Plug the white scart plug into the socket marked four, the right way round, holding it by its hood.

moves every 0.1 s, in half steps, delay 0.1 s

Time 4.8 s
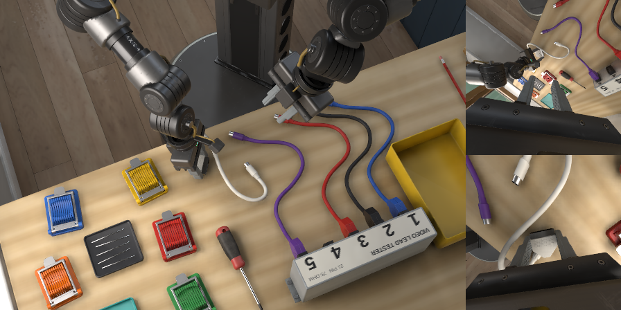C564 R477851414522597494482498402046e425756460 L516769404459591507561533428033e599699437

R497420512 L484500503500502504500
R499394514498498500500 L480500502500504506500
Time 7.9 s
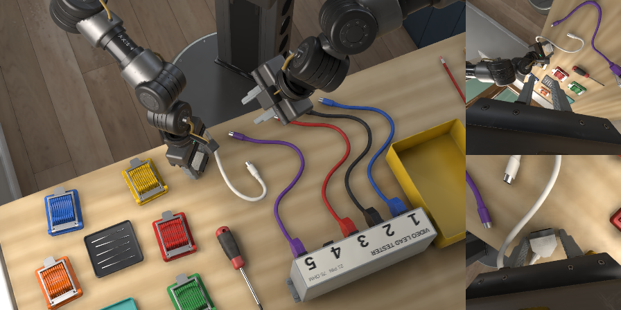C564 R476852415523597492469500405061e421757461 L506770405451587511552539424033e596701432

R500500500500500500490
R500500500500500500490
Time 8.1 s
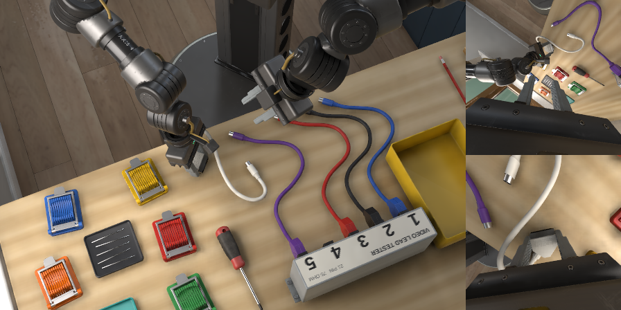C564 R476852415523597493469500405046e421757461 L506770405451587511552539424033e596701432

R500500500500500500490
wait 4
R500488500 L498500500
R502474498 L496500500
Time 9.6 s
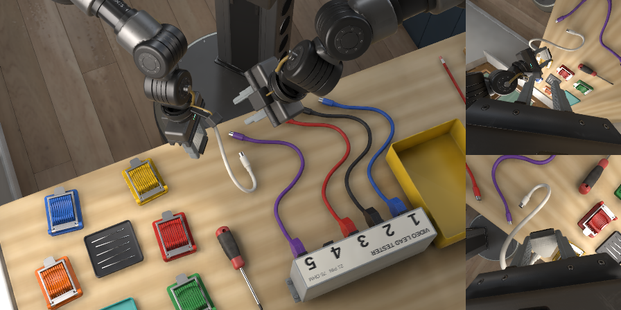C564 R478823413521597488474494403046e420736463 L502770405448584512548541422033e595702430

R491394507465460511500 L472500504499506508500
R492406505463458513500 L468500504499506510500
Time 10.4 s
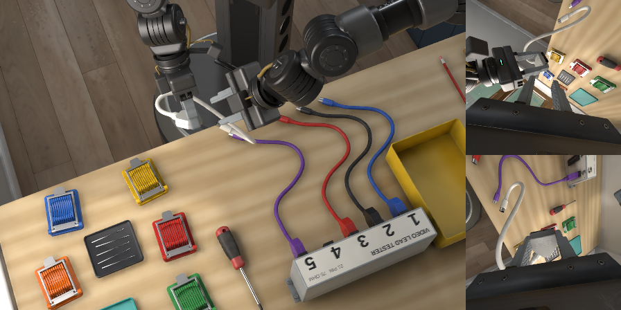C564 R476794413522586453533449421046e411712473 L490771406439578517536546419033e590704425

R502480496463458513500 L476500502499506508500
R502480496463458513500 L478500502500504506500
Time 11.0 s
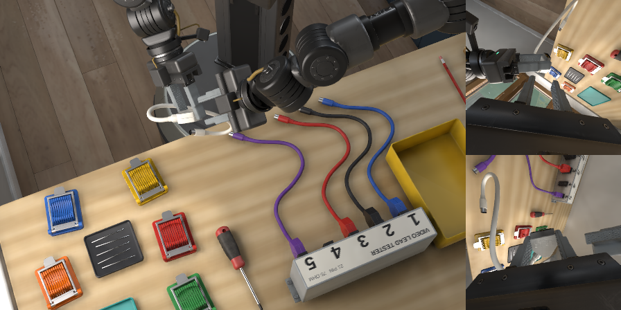C564 R477789412535569436566434465046e402711476 L484772406435573520529549418033e587706421

R502488500477474508500 L492500499
R502492502484482505500
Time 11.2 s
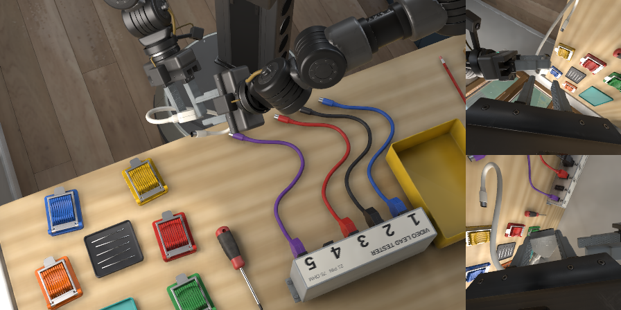C564 R477788412538565435570433475046e399712476 L483772406435573521529549418033e586706421

R502496502e494500504 L498500502
hold
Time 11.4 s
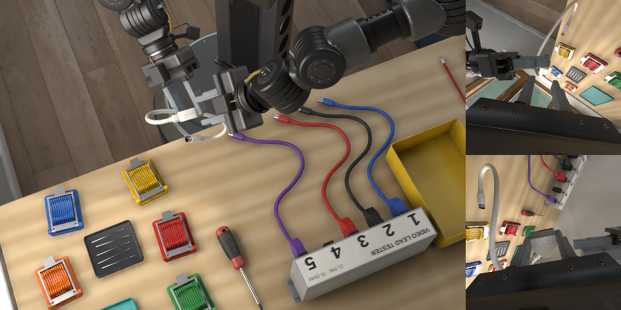C564 R477787412542561433573433485046e396713477 L482772406435573520528549417033e586706421

hold
hold
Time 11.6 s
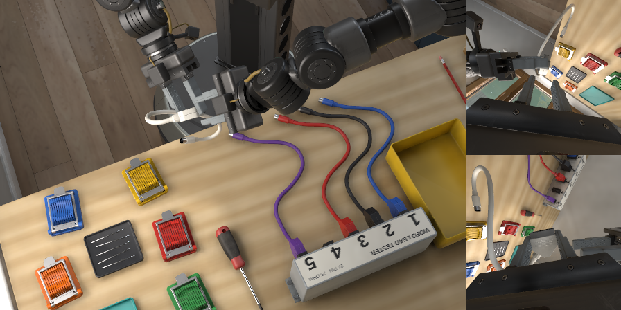C564 R478787412542561433573433485046e396713477 L482772406435573521528549417033e586706421

hold
hold
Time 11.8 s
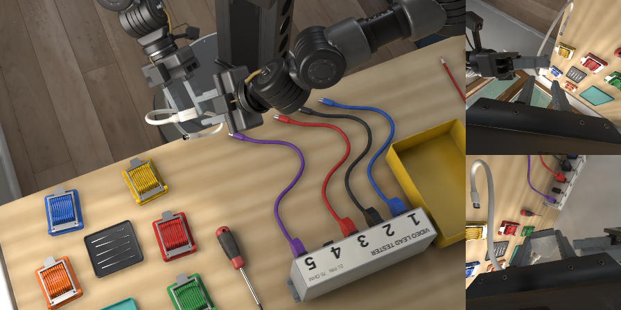C564 R478787412542561433573433485046e396713477 L482772406435573521528549417033e586706421

hold
hold
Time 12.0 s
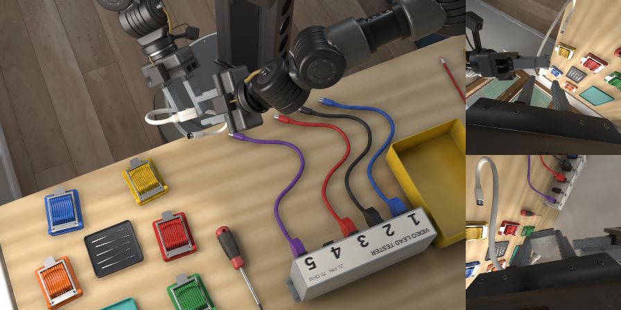C564 R477787412542561433573433485046e396713477 L482772406435573521528549417033e586706421

hold
hold
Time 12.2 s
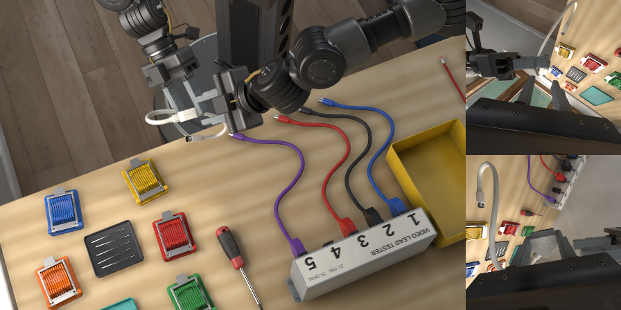C564 R478787412542561433573433485046e396713477 L482772406435573521528549417033e586706421

hold
hold
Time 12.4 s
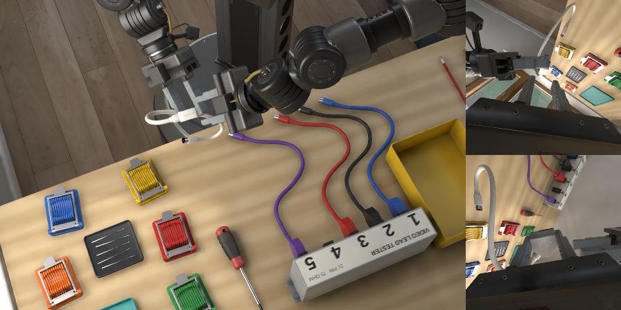C564 R478787412542561433573433485046e396713477 L482772406435573521528549417033e586706421

hold
hold
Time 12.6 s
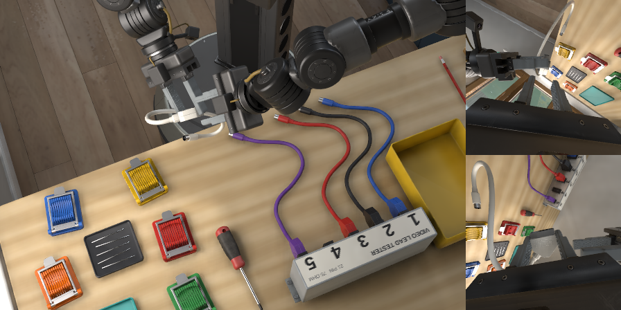C564 R478787412542561433573433485046e396713477 L482772406435573521528549417033e586706421

hold
hold
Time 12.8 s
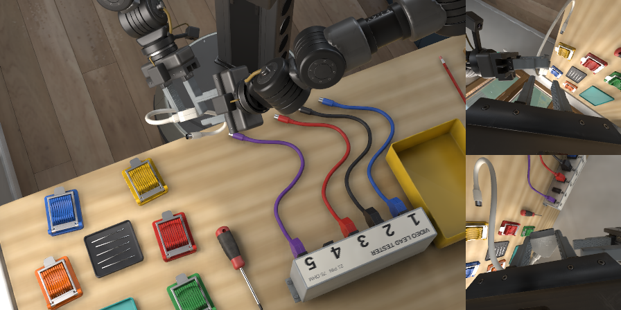C564 R478787412542561433573433485046e396713477 L482772406435573521528549417033e586706421

hold
hold
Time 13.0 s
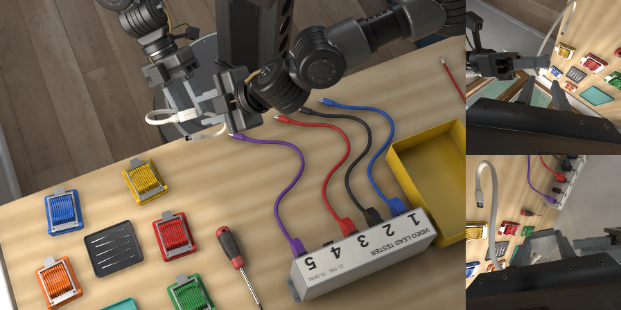C564 R478787412542561433573433485046e396713477 L482772406435573521528549417033e586706421

hold
hold
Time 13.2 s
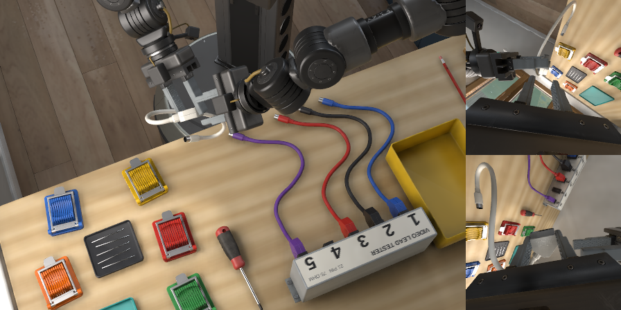C564 R478787412542561433573433485046e396713477 L482772406435573521528549417033e586706421

hold
hold
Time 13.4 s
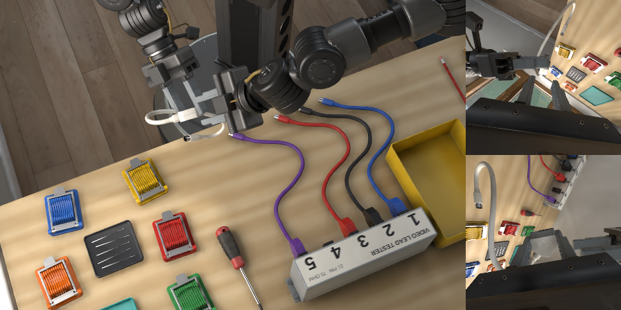C564 R478787412542561433573433485046e396713477 L482772406435573521528549417033e586706421

hold
hold
L488510505
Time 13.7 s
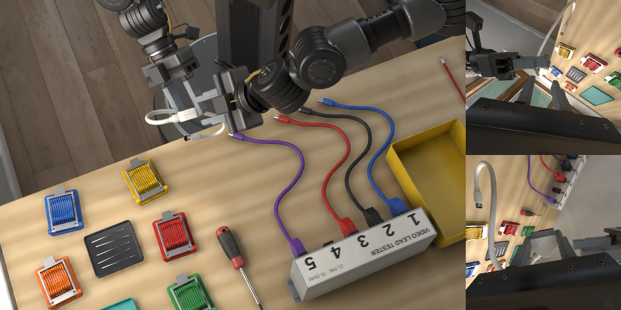C564 R478787412542561433573433485046e396713477 L482772406435573521528549417033e586706421

L475524508502502500500
L461540513
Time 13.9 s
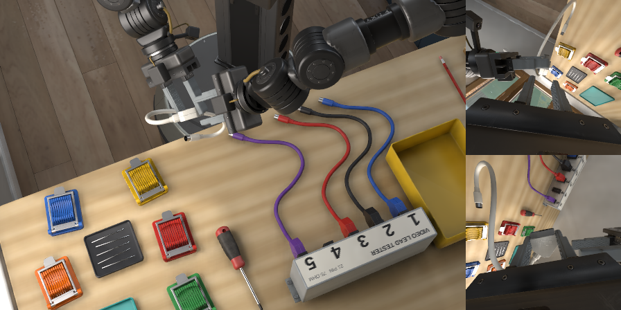C564 R478787412542561433573433485046e396713477 L481773407435573521528549417033e586706420

L455548513502502500500
L455548515
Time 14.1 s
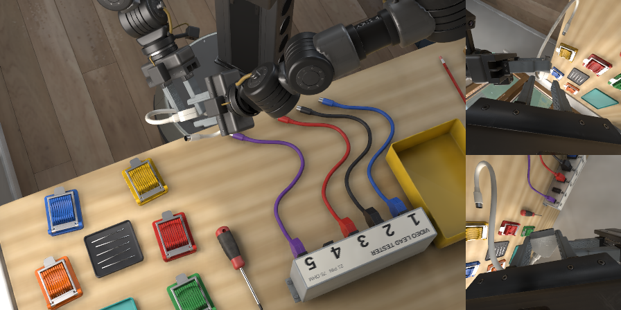C564 R478787412542561433573433485046e396713477 L477777408435573522527550418033e582707418

L461542515
L473530512
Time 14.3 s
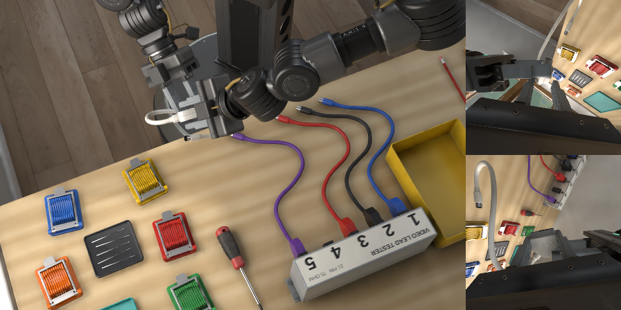C564 R477787412542561433573433485046e396713477 L473782409435573522527550418033e577708415

L481520509
hold
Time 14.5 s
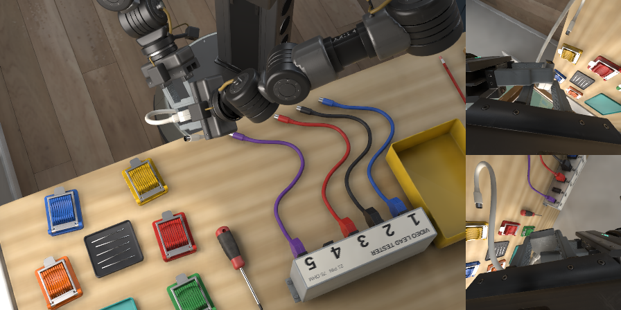C564 R477787412542561433573433485046e396713477 L471784410435572522527550418033e574708413

hold
L500500500
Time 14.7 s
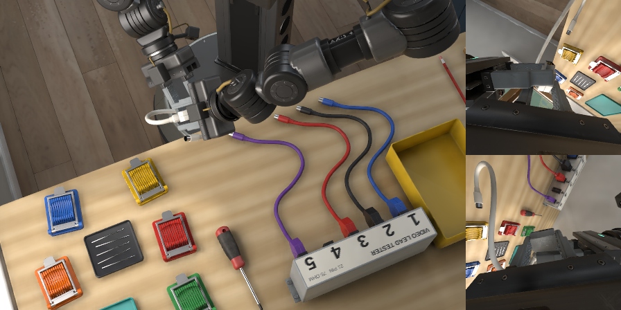C564 R478787412542561433573433485046e396713477 L470785410435572522527550418033e572709412

L500500500500500500467
hold
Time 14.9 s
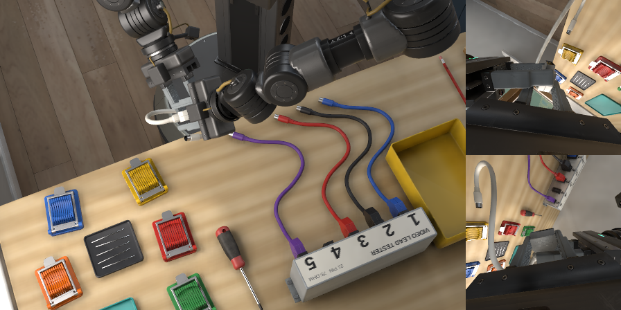C564 R478787412542561433573433485046e396713477 L470785410435572522527550418033e572709412

hold
L498500502
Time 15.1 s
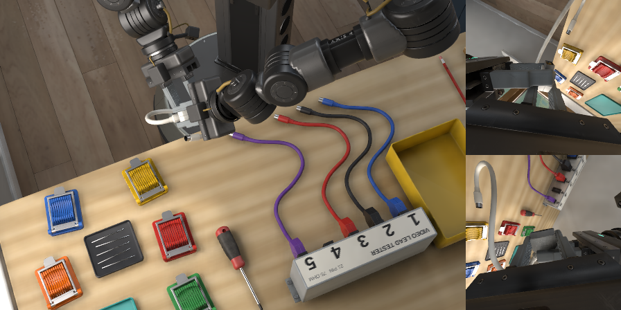C564 R478787412542561433573433485046e396713477 L470785410435572522527550418020e572709412

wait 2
R500498500500500500518
R500496502
R493486514
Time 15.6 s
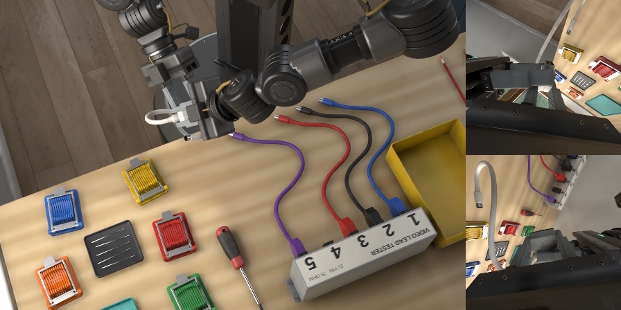C564 R477787412542561433573433485046e396713477 L470785410435572522527550418019e572709412

R484474529
R468452552
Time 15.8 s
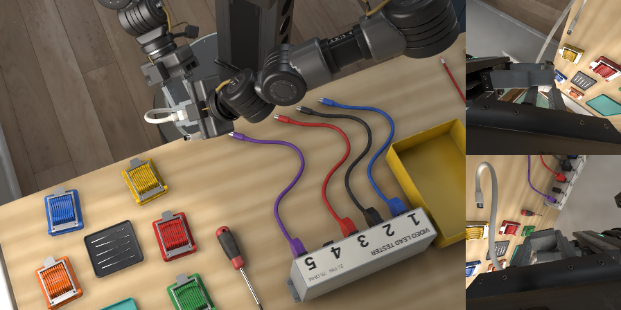C564 R477786413542562433573434484046e396712478 L469785411435572523527550418019e572709412

R456434573498498500500
R461440565
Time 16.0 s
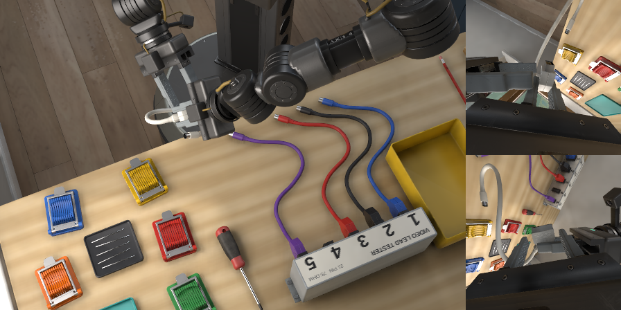C564 R474781418542561433573433485064e394709481 L470785410435572522527550418019e572709412

R470458548
R484478525
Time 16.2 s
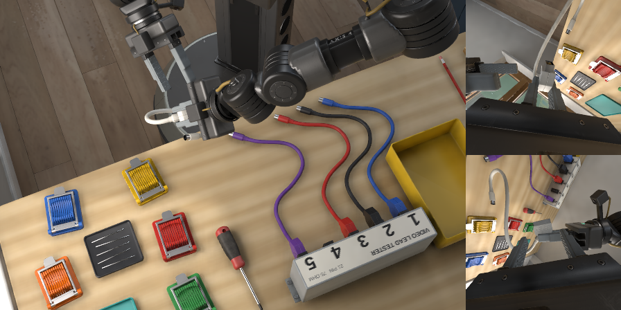C564 R471777423542561433573433486064e389703487 L470785410435572522527550418019e572709412

L502500498
R500500502
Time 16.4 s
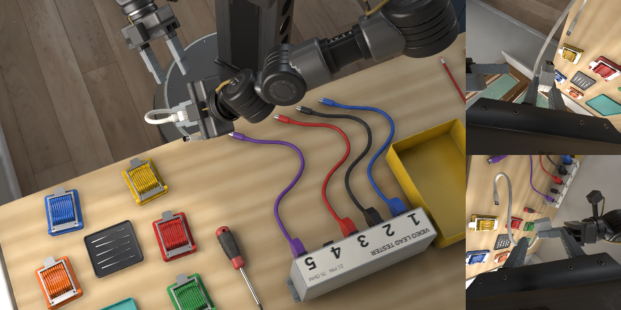C564 R469774426542561433573433486064e387701490 L470785410435572522527550418019e572709412

hold
hold
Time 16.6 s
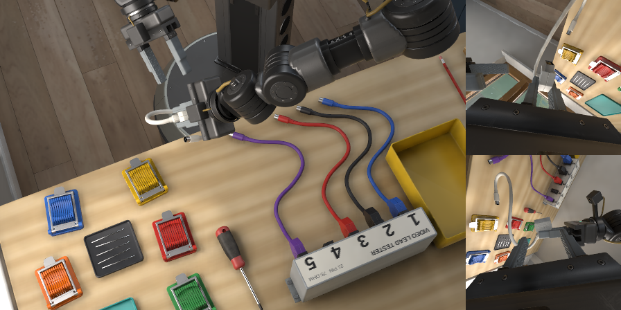C564 R469774426542561433573433486064e387701490 L470785410435572522527550418019e572709412

hold
hold
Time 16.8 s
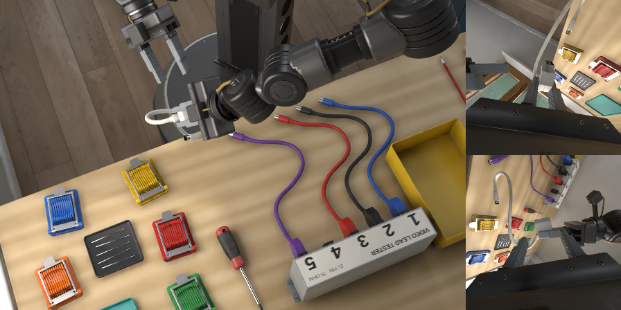C564 R469774427542561433573433486064e387701490 L470785410435572522527550418019e572709412

hold
hold
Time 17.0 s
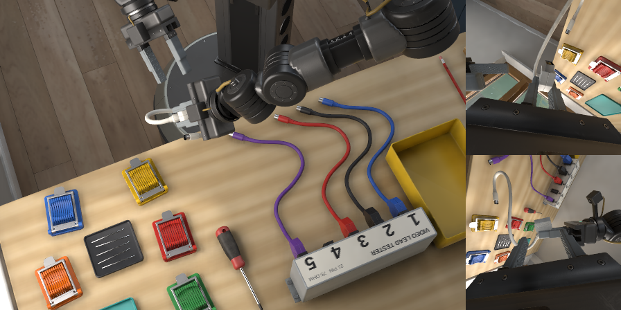C564 R469774427542561433573433486064e387701490 L470785410435572522527550418019e572709412

hold
hold
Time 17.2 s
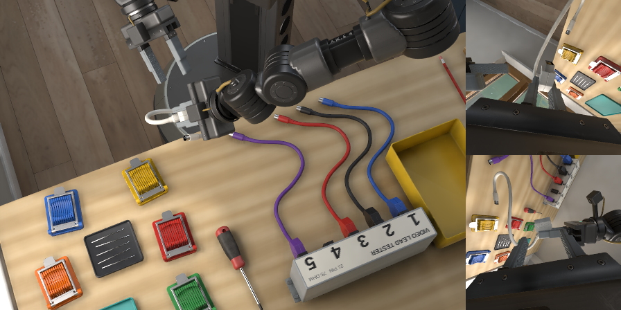C564 R469774426542561433573433486064e387701490 L470785410435572522527550418019e572709412

hold
hold
L510500501496506500500
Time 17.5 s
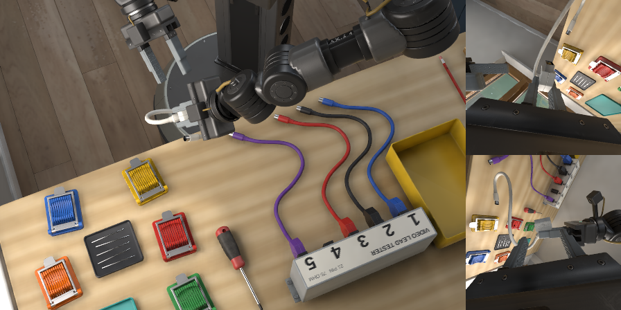C564 R469774426542561433573433486064e387701490 L470785410435572522527550418019e572709412

L522502504492512497500
L544504505486522495500
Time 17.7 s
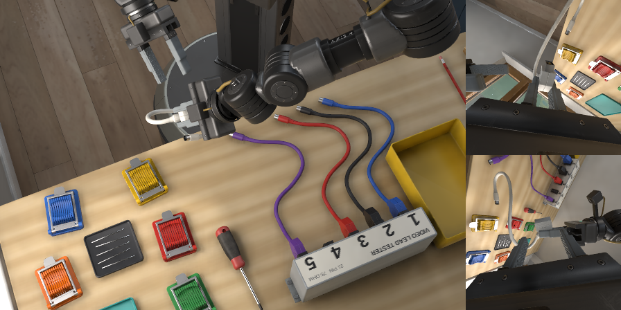C564 R469774426542561433573433486064e387701490 L471785410435573523525548416019e572709412

L564504507481532492500
L582504506475542492500
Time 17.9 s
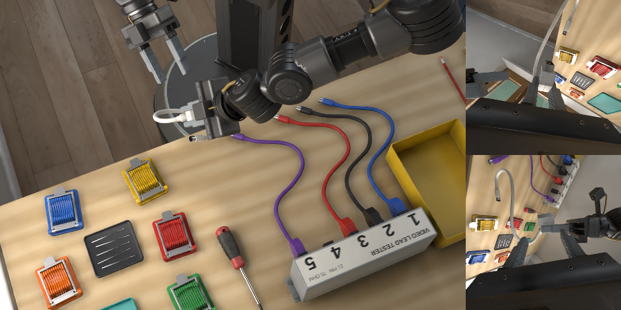C564 R469774426542561433573433486064e387701490 L475786411438575524520544412019e574708413

L592506507473546490500
L596508507471550488500
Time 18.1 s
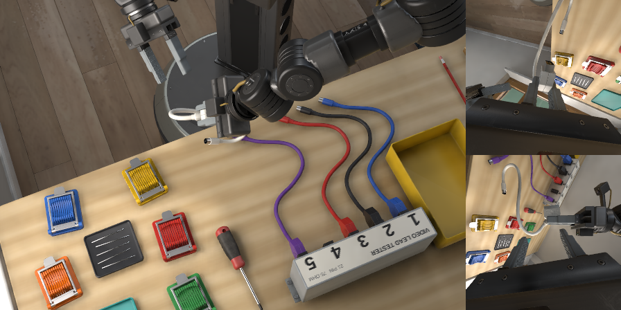C564 R469774426543561433573433486064e387701490 L483786411444579525508536407019e578706416

L598508507469550488500
L598508505469552488500
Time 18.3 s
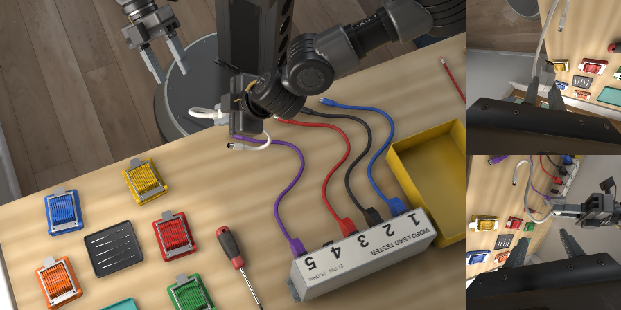C564 R469774426542561433573433486064e387701490 L490787412449582526498529404019e581704419

L598506505469550488500
L598506503469550488500
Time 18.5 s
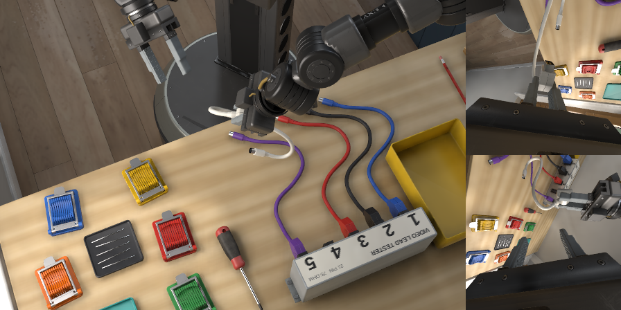C564 R469774426543561433573433486064e387701490 L501788413458587525479517404019e584702423

L598506503467550487500
L598508503467552487500
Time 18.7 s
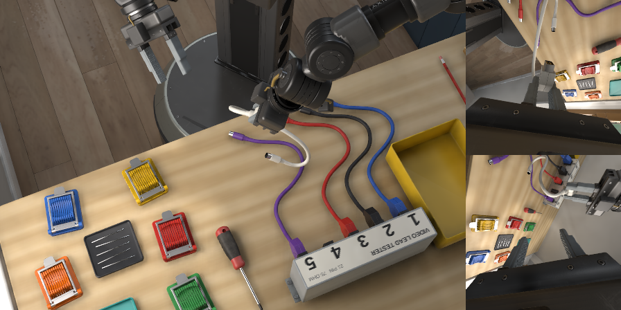C564 R469774426543561433573433486064e387701490 L510788413464591522464508407019e587699427

L596508503469550488500
L594510499469550488500
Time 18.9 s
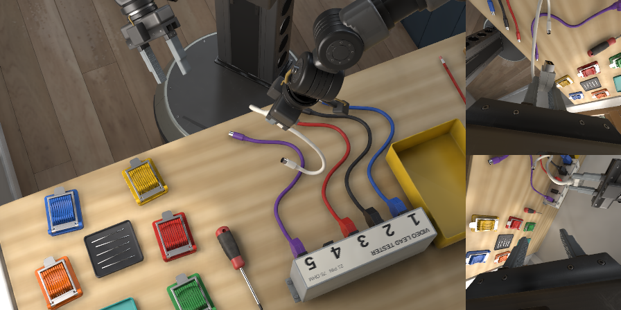C564 R469774426543561433573433486064e387701490 L517789413469593518453502412019e591697431

L587514495471546488500
L569530487475542486500e517506509
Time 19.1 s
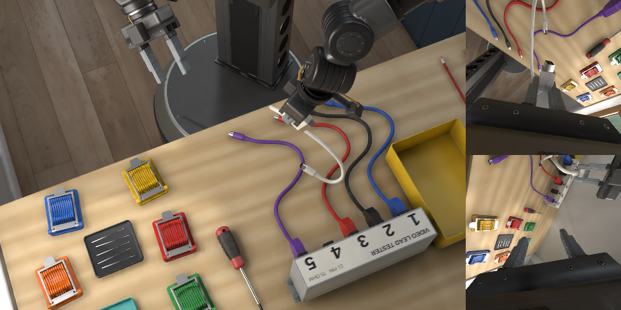C564 R469774427543561433573433486064e387701490 L528790413477596512436494423019e594697435

L550548476479534486500e499512484
L527570464483528485500e471518456
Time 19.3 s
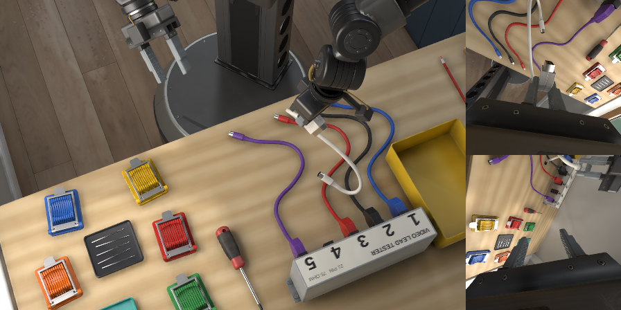C564 R469774427542561433573433486064e387701490 L533792413480598508428491431019e597697437

L510586453487522485500e453522436
L500594448489518487500e438530425
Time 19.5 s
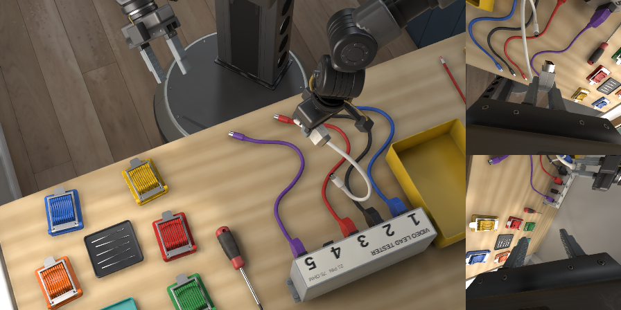C564 R469774427542561433573433486064e387701490 L537800408487599504420492440019e595699434

L496596446489516487500e436536425
L496594448487516489500e435542429
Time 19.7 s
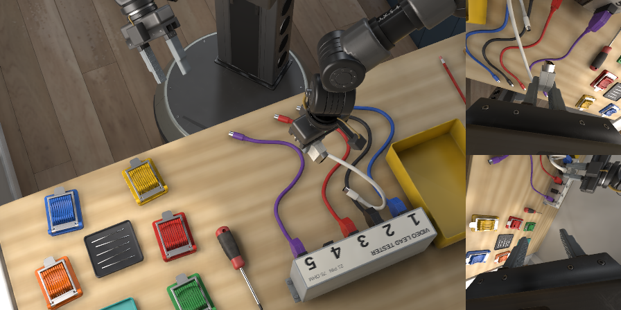C564 R468774426542561433573433486064e387701490 L537809403491600502417494445019e589701426

L496596448487516487500
L494594445487516489500
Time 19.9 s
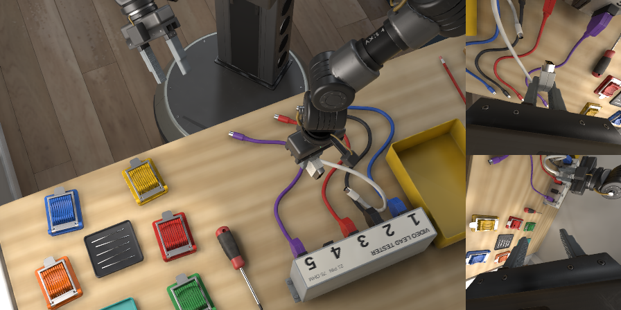C564 R469774427542561433573433486064e387701490 L536816400494600499414495449019e583705419

L496594444489516489500
L500584442491514489500
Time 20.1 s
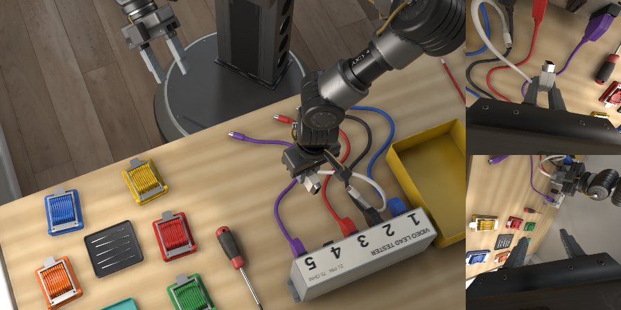C564 R469774427542561433573433486064e387701490 L536828394499600495411497455019e576710413

L507570440491512491500
L513548439492508493500
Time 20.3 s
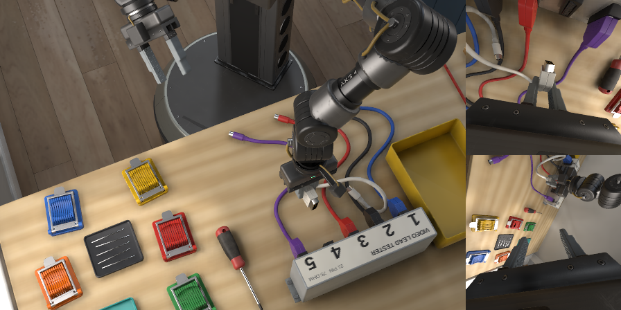C564 R469774426542561433573433486064e387701490 L536836388502600493409499459019e571716408

L521530435
L525518438
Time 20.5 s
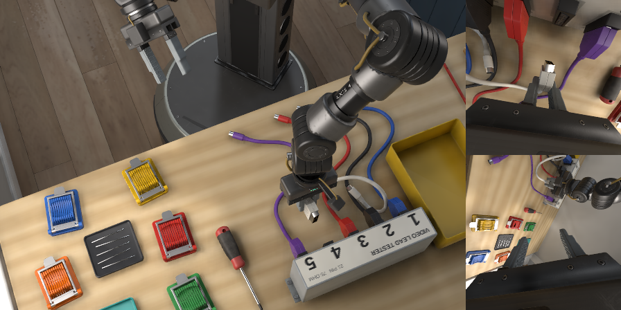C564 R468774427542561433573433486064e387701490 L537840383504600491408500461019e568720405

L523512442
L517508457
